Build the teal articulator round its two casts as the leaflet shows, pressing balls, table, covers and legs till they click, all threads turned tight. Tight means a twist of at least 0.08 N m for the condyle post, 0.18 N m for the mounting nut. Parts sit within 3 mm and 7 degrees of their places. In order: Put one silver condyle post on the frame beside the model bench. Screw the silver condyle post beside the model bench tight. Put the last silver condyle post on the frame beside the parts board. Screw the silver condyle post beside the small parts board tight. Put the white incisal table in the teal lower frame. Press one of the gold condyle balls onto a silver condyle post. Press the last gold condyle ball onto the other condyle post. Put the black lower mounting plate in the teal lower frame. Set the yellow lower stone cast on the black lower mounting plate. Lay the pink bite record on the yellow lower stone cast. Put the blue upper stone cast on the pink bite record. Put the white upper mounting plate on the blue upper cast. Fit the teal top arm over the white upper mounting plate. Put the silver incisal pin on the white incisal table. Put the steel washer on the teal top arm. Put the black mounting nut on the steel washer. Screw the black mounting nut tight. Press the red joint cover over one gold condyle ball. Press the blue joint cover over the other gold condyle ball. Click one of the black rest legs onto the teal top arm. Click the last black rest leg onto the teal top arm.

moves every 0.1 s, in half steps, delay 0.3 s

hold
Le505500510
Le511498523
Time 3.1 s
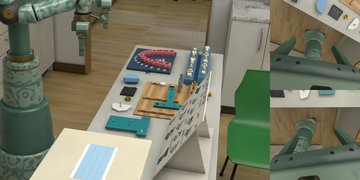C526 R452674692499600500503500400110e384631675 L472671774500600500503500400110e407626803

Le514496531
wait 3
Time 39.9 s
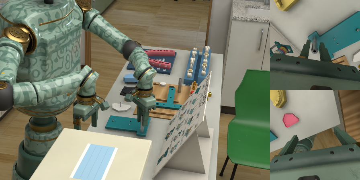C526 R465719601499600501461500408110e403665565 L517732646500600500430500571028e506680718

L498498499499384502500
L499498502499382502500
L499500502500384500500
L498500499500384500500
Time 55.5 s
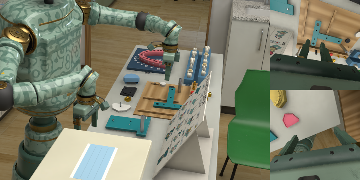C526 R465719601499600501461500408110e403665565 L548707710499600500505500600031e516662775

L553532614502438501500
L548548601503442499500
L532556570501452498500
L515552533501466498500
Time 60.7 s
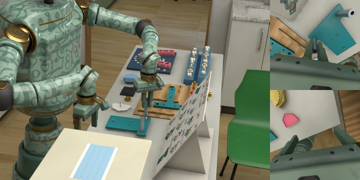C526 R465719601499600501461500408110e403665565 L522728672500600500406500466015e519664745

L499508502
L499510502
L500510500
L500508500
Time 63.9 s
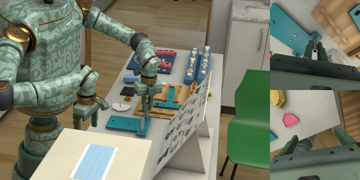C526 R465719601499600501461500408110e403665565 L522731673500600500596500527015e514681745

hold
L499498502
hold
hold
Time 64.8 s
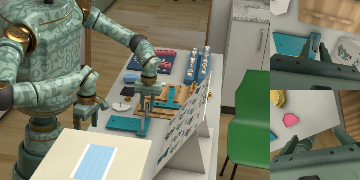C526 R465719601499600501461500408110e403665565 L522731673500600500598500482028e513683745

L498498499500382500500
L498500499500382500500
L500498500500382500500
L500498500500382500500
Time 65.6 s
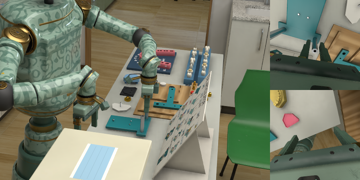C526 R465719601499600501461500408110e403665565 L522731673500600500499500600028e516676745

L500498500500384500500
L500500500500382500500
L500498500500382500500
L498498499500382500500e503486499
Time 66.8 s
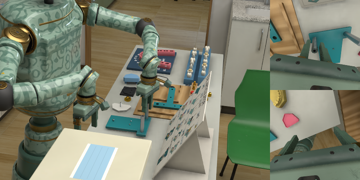C526 R465719601499600501461500408110e403665565 L522731673500600500454500411028e519663744

L498498499498412499500
L500498500500440500500
L500500500500470500500
hold
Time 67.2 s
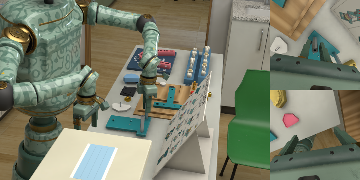C526 R465719601499600501461500408110e403665565 L522731673500600500541500409028e520657743

hold
L499498502
L500498504500500500472
hold
hold
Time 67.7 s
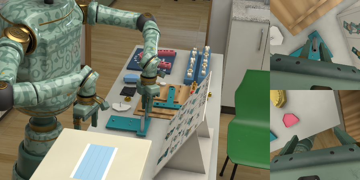C526 R465719601499600501461500408110e403665565 L522731673500600500553500415028e520656743

L500500500
L500500500500508500500
L500502500500548500500
L500506500500588500500
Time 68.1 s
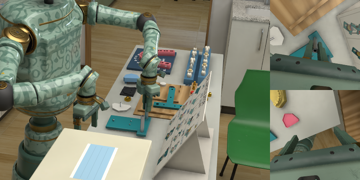C526 R465719601499600501461500408110e403665565 L522731673500600500553500415015e520656743

L500506500500608500500
L500506500500614500500
L500506500500614500500
L500506500500612500500
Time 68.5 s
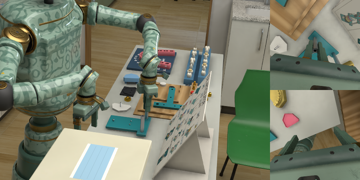C526 R465719601499600501461500408110e403665565 L522731673500600500522500402015e520658743

L500506500500614500500
L500506500500614500500
L500506500500612500500
L500506500500612500500
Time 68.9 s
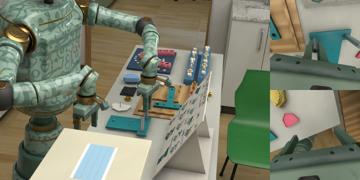C526 R465719601499600501461500408110e403665565 L522731673500600500433500426015e519664745

L500506500500614500500
L500506500500614500500
L500506500500612500500
L500506500500612500500e491532501
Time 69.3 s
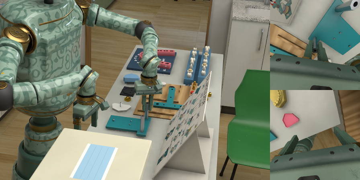C526 R465719601499600501461500408110e403665565 L522731673500600500401500490015e518667745

L500506500500612500500
L500506500500614500500
L500506500500612500500
L500506500500612500500
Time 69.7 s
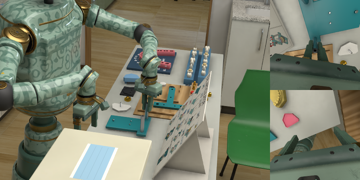C526 R465719601499600501461500408110e403665565 L522731673499600500426499568015e517671745

L500506500500614500500
L500506500500612500500
L500506500500612500500
L500506500500614500500
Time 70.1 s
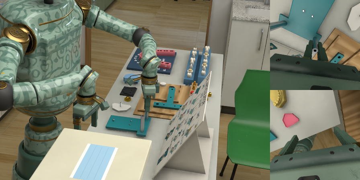C526 R465719601499600501461500408110e403665565 L522731673499600500513500599015e516676745

L499506502500612500500
L499506502500612500500
L499506502500614500500
L499506502500606500500
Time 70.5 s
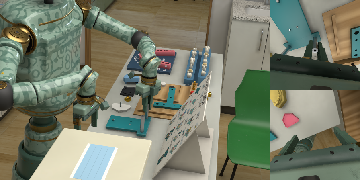C526 R465719601499600501461500408110e403665565 L522731673500600500576500565015e515679745

L500504500500568500500
L500502500500524500513
hold
hold
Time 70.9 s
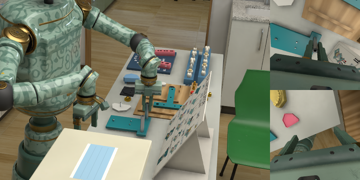C526 R465719601499600501461500408110e403665565 L522731673500600500598500482015e513682745

L499498502
L499498502500492500500
L500498500500450500500
L500498500500406500500
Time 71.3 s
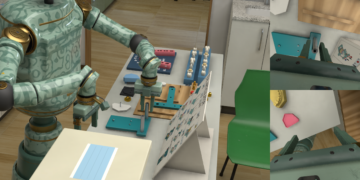C526 R465719601499600501461500408110e403665565 L522732673500600500597500477028e513683745

L499500502500386500500
L499500502500382500500
L498498499500382500500e504488501
L498498499500382500500
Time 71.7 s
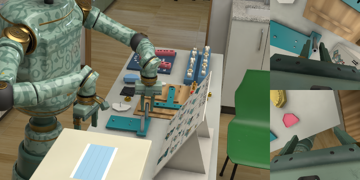C526 R465719601499600501461500408110e403665565 L523732673500600500597500524028e514680745

L498500499500382500500
L499500502500382500500
L500498500500384500500
L500498500500382500500
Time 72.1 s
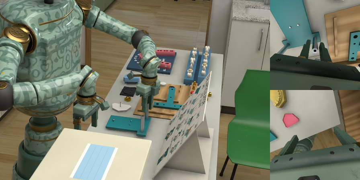C526 R465719601499600501461500408110e403665565 L522731673500600500552500585028e515677745

L500498500500384500500
L499500502500382500500
L499500502500382500500
L500498500500384500500
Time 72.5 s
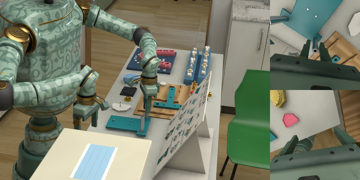C526 R465719601499600501461500408110e403665565 L522732673500600500467500594028e517673745

L500498500500384500500
L497500501500384500500
L497500501500382500500
L500498500499382502500
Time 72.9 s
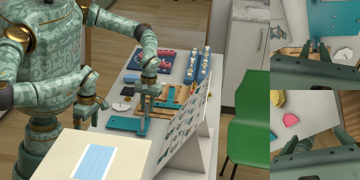C526 R465719601499600501461500408110e403665565 L523732673500600500406500534028e518669745

L500498500499382502500
L500498500500384500500
L497498501500384500500
L497498501500382500500
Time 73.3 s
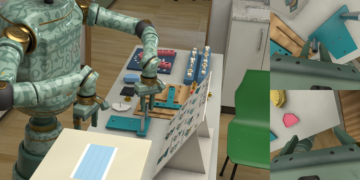C526 R465719601499600501461500408110e403665565 L522732673500600500414500448028e519664745

L500500500500384500500e501486496
L500500500500388500500
L500498500500414500500
L500498500500442500500
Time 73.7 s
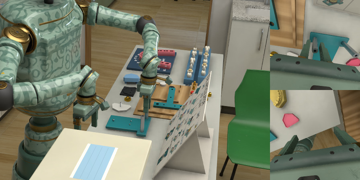C526 R465719601499600501461500408110e403665565 L522732673500600500486500401028e520659744

L497500501500470500500
hold
L500498500
L500498500
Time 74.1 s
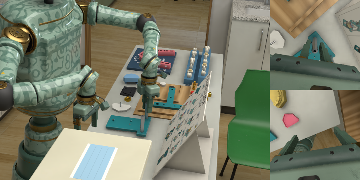C526 R465719601499600501461500408110e403665565 L523732673500600500550501413028e520657743

L500498500500500500472
hold
hold
hold
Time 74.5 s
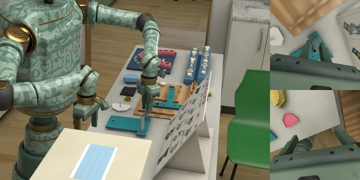C526 R465719601499600501461500408110e403665565 L523732673500600500553500415028e520656743

L499500502500508500500
L499502502500548500500
L499504502500588500500
L499506502500608500500
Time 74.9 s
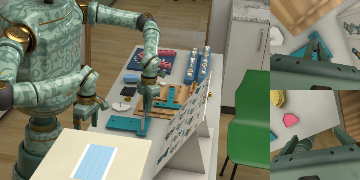C526 R465719601499600501461500408110e403665565 L523732673500600500553500415015e520656743

L499506502500612500500
L499506502500614500500
L499506502500614500500
L499506502500612500500
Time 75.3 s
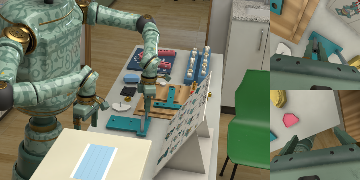C526 R465719601499600501461500408110e403665565 L523732673500600500501500400015e519659744

L499506502500614500500
L499506502500612500500
L499506502500612500500
L499506502500612500500
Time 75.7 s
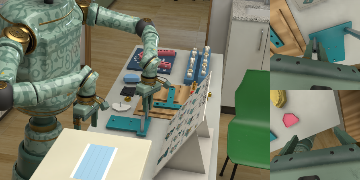C526 R465719601499600501461500408110e403665565 L523732673500600500426500433015e519664745

L499506502500612500500
L499506502500614500500
L499506502500612500500
L499506502500612500500
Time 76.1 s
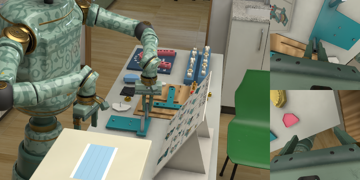C526 R465719601499600501461500408110e403665565 L522732673500600500402500522015e518669745

L499506502500612500500
L499506502500612500500
L499506502500614500500
L499506502500614500500
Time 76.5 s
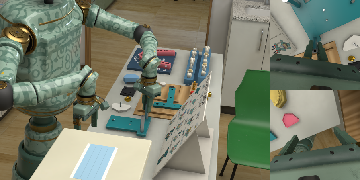C526 R465719601499600501461500408110e403665565 L522732673500600500443500582015e517671745

L499506502500612500500e491528501
L499506502500612500500
L499506502500614500500
L500506500500612500500
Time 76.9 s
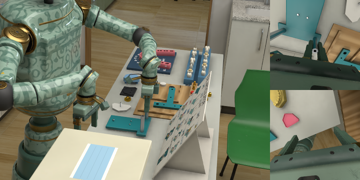C526 R465719601499600501461500408110e403665565 L522732673500600500524500597015e516675745

L500506500500612500500
L500506500500612500500
L499506502500604500500
L499504502500566500500
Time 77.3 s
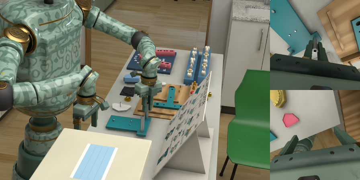C526 R465719601499600501461500408110e403665565 L522732673500600500588500547015e514679745

L499502502500526500513
hold
L500500500
hold
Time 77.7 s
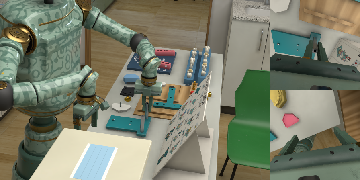C526 R465719601499600501461500408110e403665565 L522732673500600500598500479015e513682745

L500498500500492500500
L499498502500450500500
L499500502500406500500
L498500499500386500500
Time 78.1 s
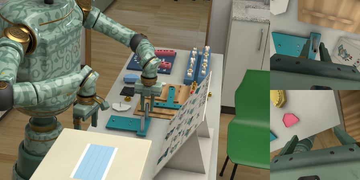C526 R465719601499600501461500408110e403665565 L522732673500600500598500478028e513682745

L500498500500384500500
L500498500500382500500
L500498500500384500500e504488501
L497500501500382500500
